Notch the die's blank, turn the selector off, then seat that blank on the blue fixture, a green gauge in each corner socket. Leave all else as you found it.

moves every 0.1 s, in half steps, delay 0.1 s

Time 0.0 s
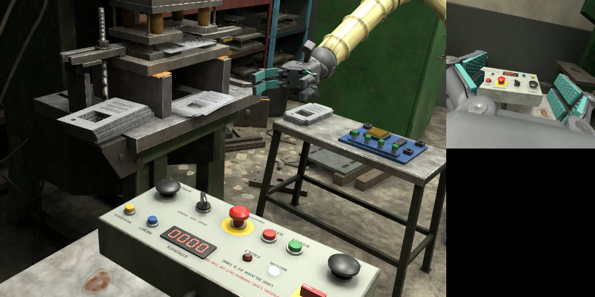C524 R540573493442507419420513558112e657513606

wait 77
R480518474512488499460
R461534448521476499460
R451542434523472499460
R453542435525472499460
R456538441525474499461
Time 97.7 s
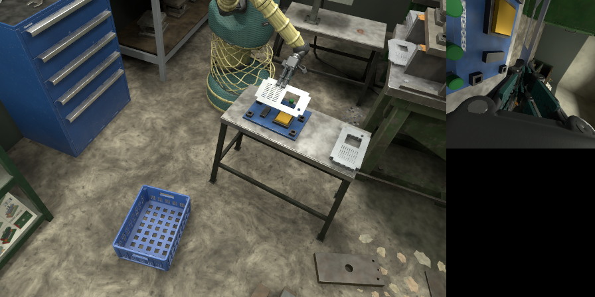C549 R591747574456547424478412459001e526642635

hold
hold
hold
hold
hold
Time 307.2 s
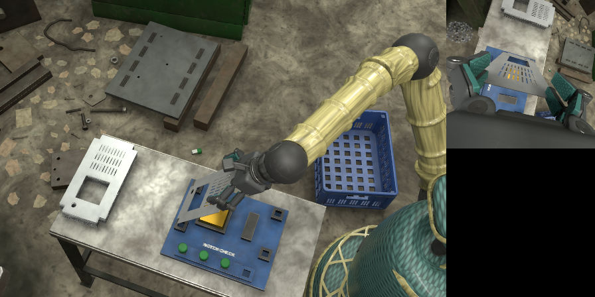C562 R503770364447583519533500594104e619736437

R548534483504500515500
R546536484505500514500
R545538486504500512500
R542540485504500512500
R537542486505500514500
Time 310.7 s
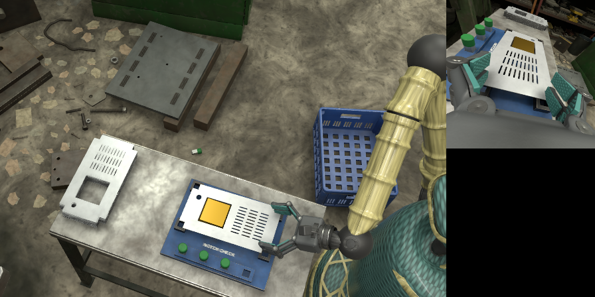C562 R534816353414541530532499595103e625730430

R500510500501500502500
R500510500
hold
R500502500500500500500
hold
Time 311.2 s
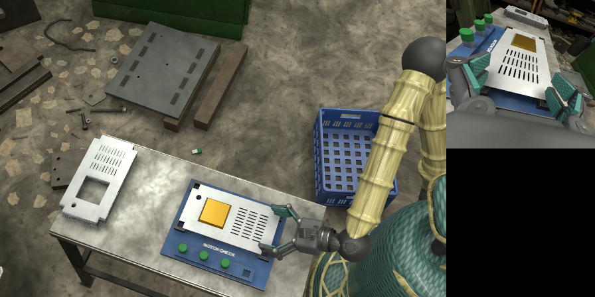C562 R534819353413540530533499595103e623731429

hold
R500498500
hold
hold
hold
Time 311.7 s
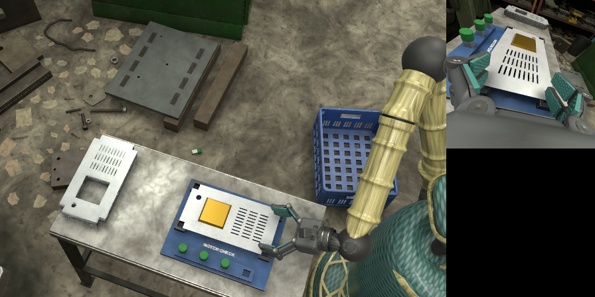C562 R534819353413540530532499595103e623731429

hold
hold
hold
hold
hold
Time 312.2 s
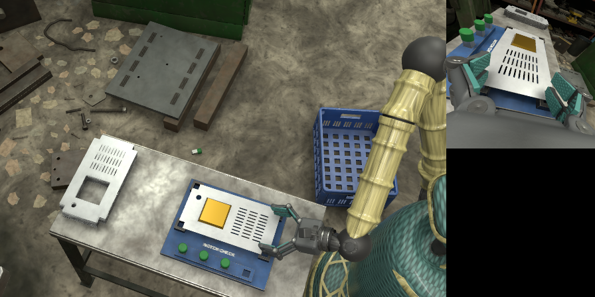C562 R534819353413540530532499595103e623731429

R500500500501500502510
hold
R502500499
hold
hold
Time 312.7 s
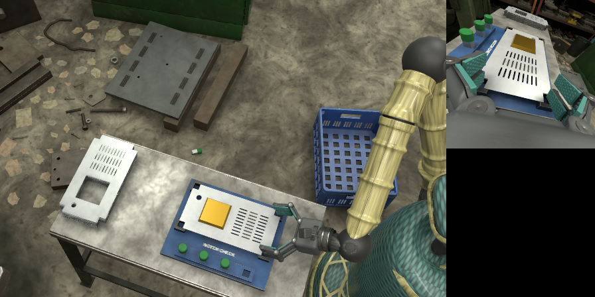C562 R534819353413539530532499595112e623731429

hold
hold
hold
R500496500
R504478499
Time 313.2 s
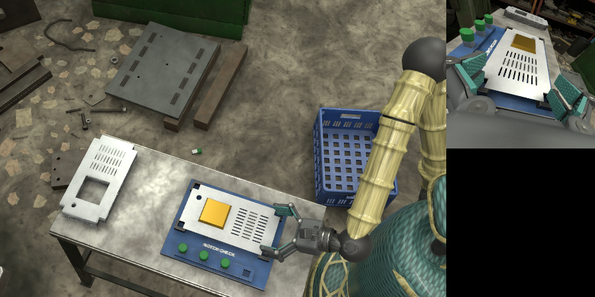C562 R534819353413539530532499595112e623731429

R510458497
R511448494
R503452490498498497500
R484464479498494491500
R466476466496490485500
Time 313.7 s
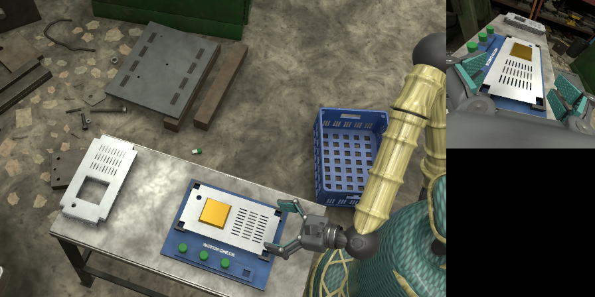C562 R535809352413540530532499595112e630729432

R446484453496486478500
R435488446496484475500
R432490442493482475500
R432490442492480473500
R430492443493480472500
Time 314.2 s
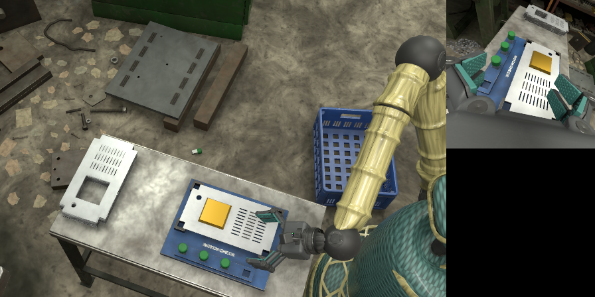C562 R521804339420558517520498598112e619734432

R437492448494482476500
R463494468
R488498491498496497500
hold
hold
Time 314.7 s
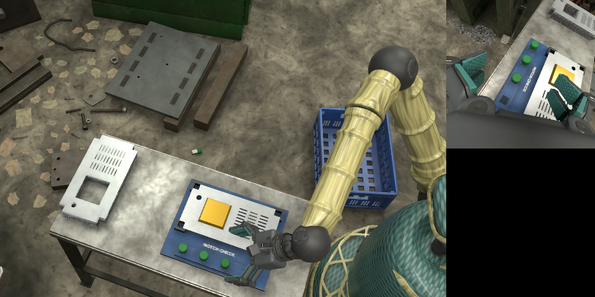C562 R509802329430571506508500600112e606741431

hold
hold
hold
hold
hold
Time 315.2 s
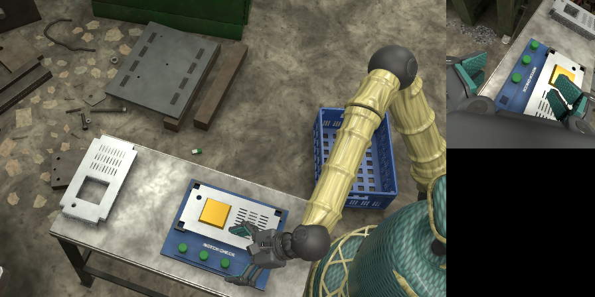C562 R509802329430571505507500600112e605741431

hold
hold
hold
hold
hold
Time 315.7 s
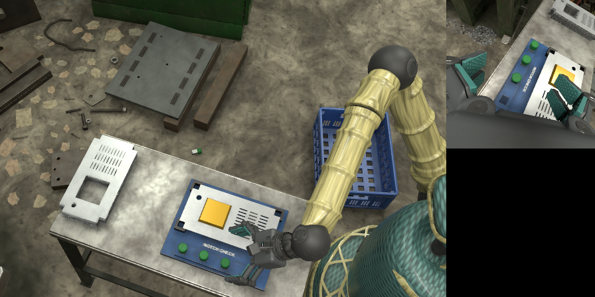C562 R509802329430571505507500600112e606741431

hold
hold
hold
hold
hold
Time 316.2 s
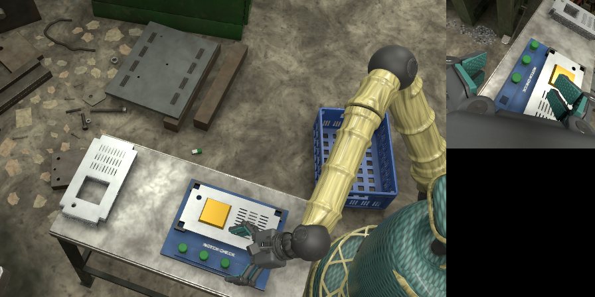C562 R509802329430571505507500600112e606741431

hold
hold
hold
hold
hold
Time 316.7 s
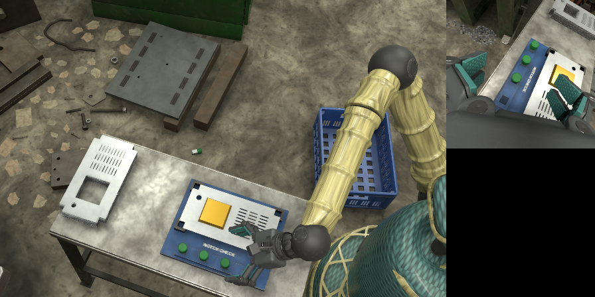C562 R509802329430571505507500600112e606741431

hold
hold
hold
hold
hold
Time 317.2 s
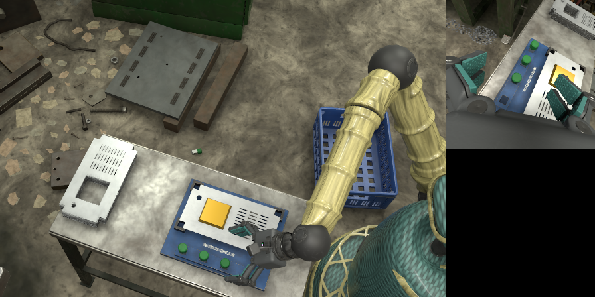C562 R509802329430571505507500600112e606741431

hold
R486522501500500500460
R471542502500500497460
R471550502500500497460e466522499
R483542501500500500460
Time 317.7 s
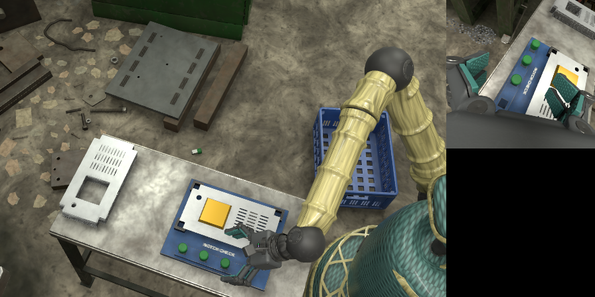C562 R506807330430571505508500600098e603743430

R490538500500500500469
R493530501
R496518501
hold
hold
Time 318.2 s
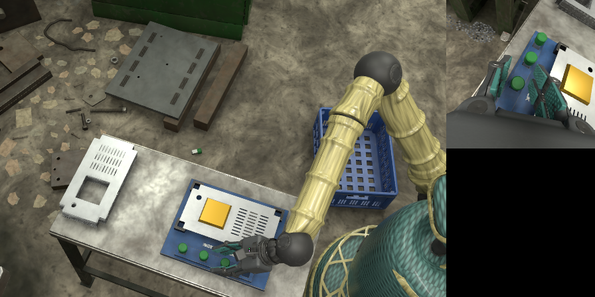C562 R502816330430572505508500600043e598746430

hold
hold
hold
hold
hold
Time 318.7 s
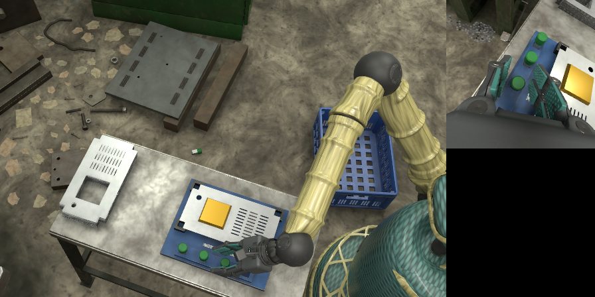C562 R502816330430572505507500600043e598746430

R500500500500500500460
R500500500500500500460
R500500500500500500460
hold
R502498499
